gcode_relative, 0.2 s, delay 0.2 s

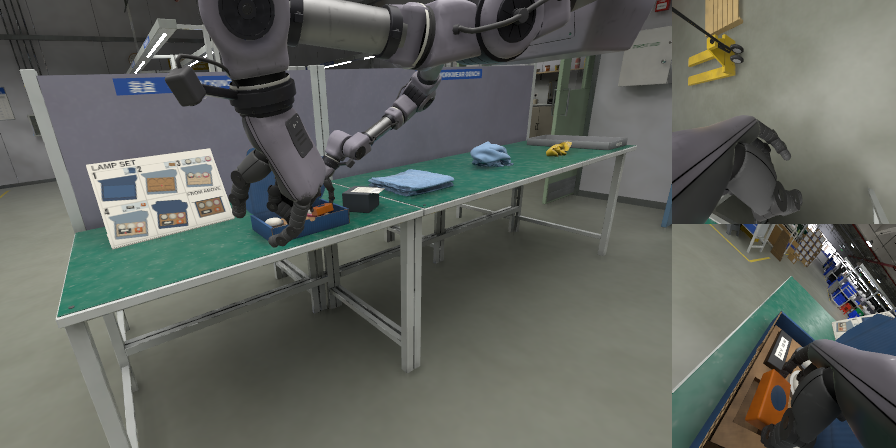R 330 -542 73, -6 -12 -99, 100 1 -7, 41, tips 15 7 124, 24 82 126, 5 45 63, -12 43 55, -28 40 51. L 678 140 277, 31 -58 -75, 67 -43 61, 24, tips 15 -19 124, 23 -74 125, 5 -43 74, -11 -41 66, -27 -38 59. Base. Camera 760 548 410, -38 -86 -33, -90 43 -7

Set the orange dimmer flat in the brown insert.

T1 G91 G1 X2.6 Y-2.1 Z-4.3 A0.0 B0.0 C0.0 S26.1
T2 G91 G1 X0.0 Y0.0 Z0.0 A0.0 B0.0 C0.0 S23.9
